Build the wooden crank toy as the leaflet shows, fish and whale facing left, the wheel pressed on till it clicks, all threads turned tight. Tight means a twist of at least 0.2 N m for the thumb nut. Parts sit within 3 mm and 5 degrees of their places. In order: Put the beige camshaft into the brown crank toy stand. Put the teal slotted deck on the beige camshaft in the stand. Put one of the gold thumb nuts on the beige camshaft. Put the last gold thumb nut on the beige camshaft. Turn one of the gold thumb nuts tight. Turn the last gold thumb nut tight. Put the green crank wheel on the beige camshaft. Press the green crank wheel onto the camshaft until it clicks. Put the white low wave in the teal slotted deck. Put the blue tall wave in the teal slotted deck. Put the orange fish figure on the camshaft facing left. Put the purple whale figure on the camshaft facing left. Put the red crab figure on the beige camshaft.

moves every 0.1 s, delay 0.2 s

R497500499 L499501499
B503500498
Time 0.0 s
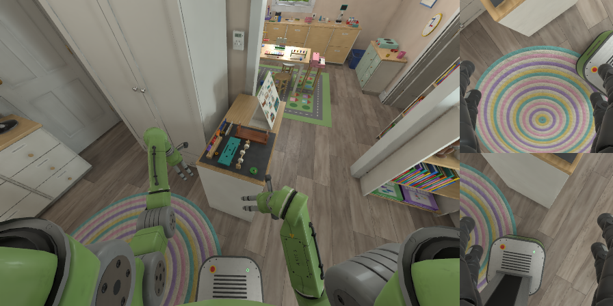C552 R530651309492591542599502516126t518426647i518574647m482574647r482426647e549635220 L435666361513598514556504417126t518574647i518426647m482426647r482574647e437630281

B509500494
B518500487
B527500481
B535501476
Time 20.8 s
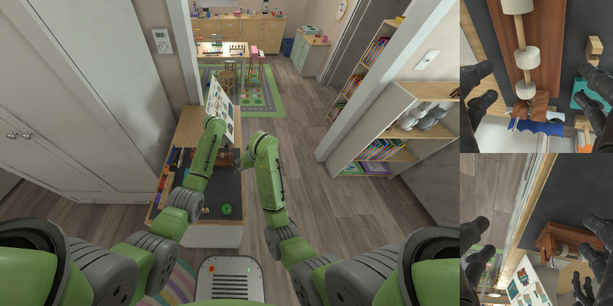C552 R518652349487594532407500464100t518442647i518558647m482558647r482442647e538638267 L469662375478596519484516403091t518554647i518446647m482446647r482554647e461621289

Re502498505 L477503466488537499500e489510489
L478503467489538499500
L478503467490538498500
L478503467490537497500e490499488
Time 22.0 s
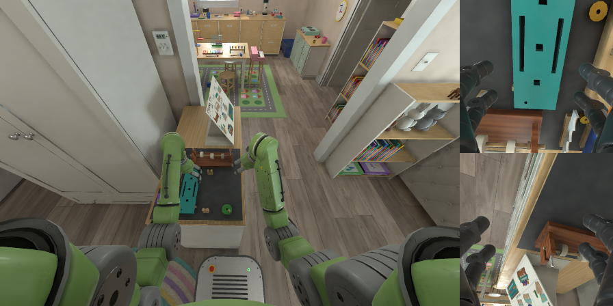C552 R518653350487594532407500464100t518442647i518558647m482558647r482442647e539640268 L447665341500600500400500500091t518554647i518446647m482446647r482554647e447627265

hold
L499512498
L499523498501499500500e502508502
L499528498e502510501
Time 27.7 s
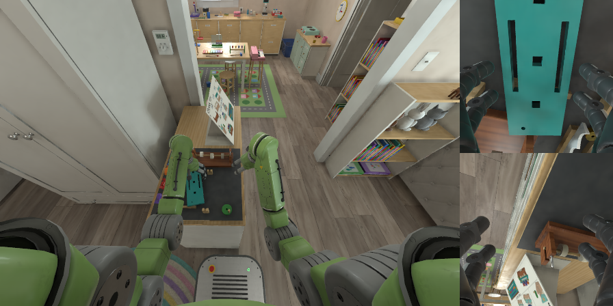C552 R518653350487594532407500464100t518442647i518558647m482558647r482442647e539640268 L450678349500600500402500479091t518554647i518447647m482446647r482553647e448625271

hold
Lt500498500i500501500m500501500r500499500
Lt500492500i500506500m500506500r500494500
Lt500487500i500511500m500512500r500488500
Lt500490500i500512500m500512500r500488500
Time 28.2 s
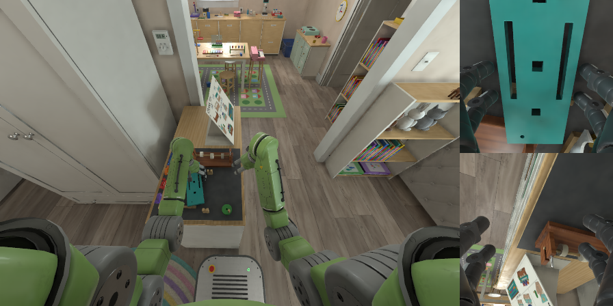C552 R518653350487594532407500464100t518442647i518558647m482558647r482442647e539640268 L450680349500600500402500479091t518553647i518447647m482446647r482553647e448627271

Lt500504500i500501500m500501500r500499500
Lt500494500i500516499m500516499r500485499
Lt500479497i500534494m500534494r500466494
Lt500467493i500548486m500548486r500451486
Li500546487m500546487
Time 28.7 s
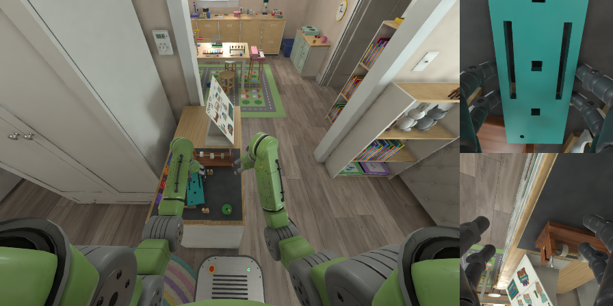C552 R518653350487594532407500464100t518442647i518558647m482558647r482442647e539640268 L450680349500600500402500479077t518547647i518454647m482454647r482546647e448627271

L499492498t500470494
L499481498
L499468499
L499457499e502483515
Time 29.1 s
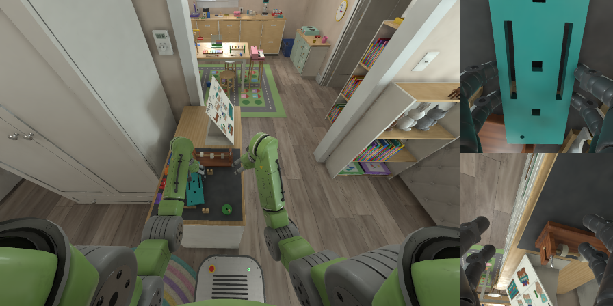C552 R518653350488594532407500464100t518442647i518558647m482558647r482442647e539640267 L450678349500600500402500479073t518545647i518456647m482456647r482545647e448626270

L501452503500494499500
L504452510499487499500
L508463518499478499500
L512479526499469499500
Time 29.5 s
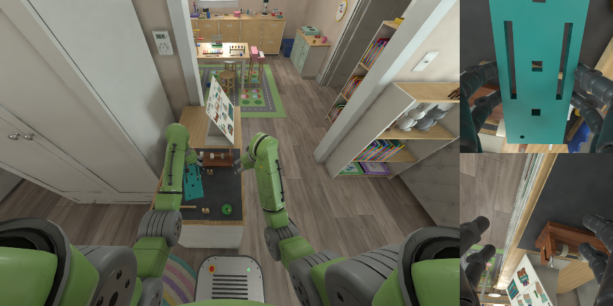C552 R518653350487594532407500464100t518442647i518558647m482558647r482442647e539640268 L451660351500600501404501473073t518545647i518456647m482456647r482545647e448620273

L514491530499464499500
L514497531499463499500
L515499530500463499500
L515499529501463500500
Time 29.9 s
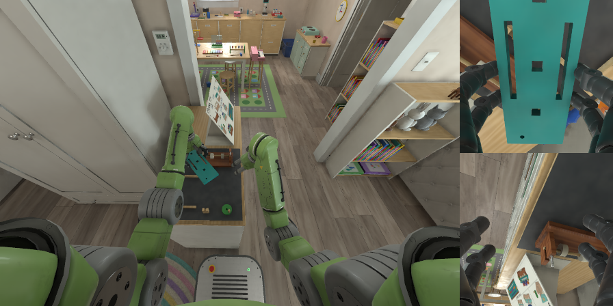C552 R518653350488594532407500464100t518442647i518558647m482558647r482442647e539640267 L457652362501600499426500433073t518545647i518456647m482456647r482545647e449608284

L513499527501465500500
L512499525500469499500e510483533
L510499520500474499500
L507499515501480499500
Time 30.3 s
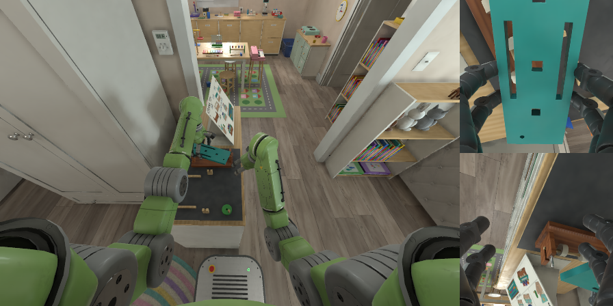C552 R518653349488594532407500464100t518442647i518558647m482558647r482442647e539640267 L463651375502600498471499404073t518545647i518456647m482456647r482545647e452599296

L504500509501487500500
L502502503501493500500
L500507499
L499513497
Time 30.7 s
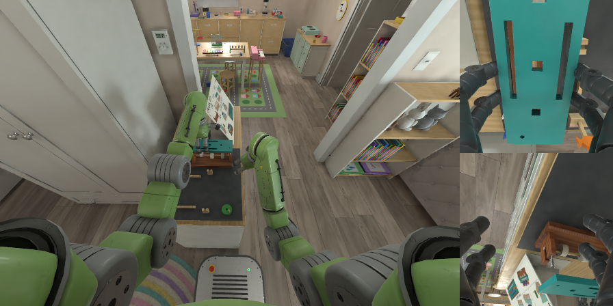C552 R518653349488594532407500464100t518442647i518558647m482558647r482442647e539640267 L466651382502600498497498400073t518545647i518456647m482456647r482545647e454594304

L499512497
hold
hold
hold
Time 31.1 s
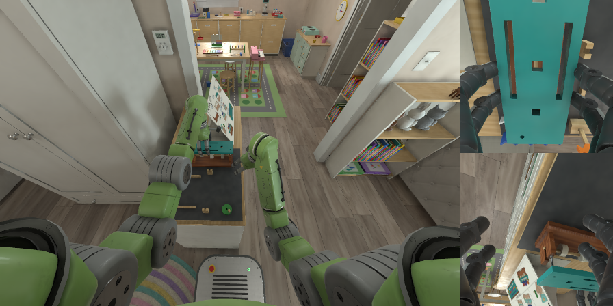C552 R518653349487594532407500464100t518442647i518558647m482558647r482442647e539640267 L467655382502600499498499400073t518545647i518456647m482456647r482545647e454596304

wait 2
L499501497
L499502497500499500500
L499502497
L499502497
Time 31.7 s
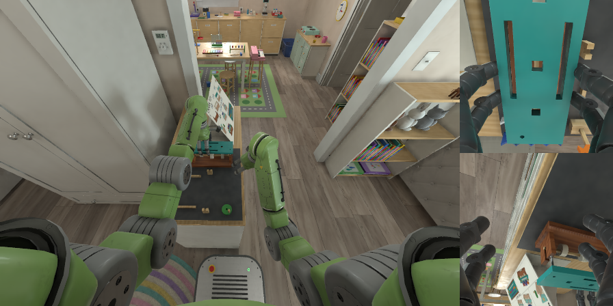C552 R518653349487594532407500464100t518442647i518558647m482558647r482442647e539640267 L467656383502600499498499400073t518545647i518456647m482456647r482545647e455596304

L499503497
L498504497
L498505497
L499506497
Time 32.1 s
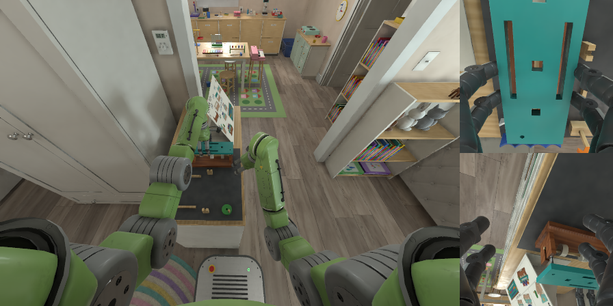C552 R518653349487594532407500464100t518442647i518558647m482558647r482442647e539640267 L467657383502600499499499400073t518545647i518456647m482456647r482545647e455596304

L499504496
hold
hold
L499505497
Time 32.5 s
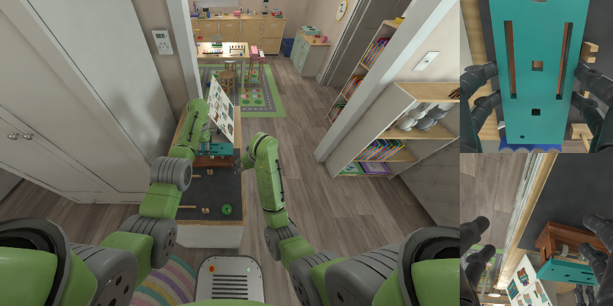C552 R518653349487594532407500464100t518442647i518558647m482558647r482442647e539640267 L467659382502600499499499400073t518545647i518456647m482456647r482545647e455597304

L499510497
L499511497
L499510497
hold
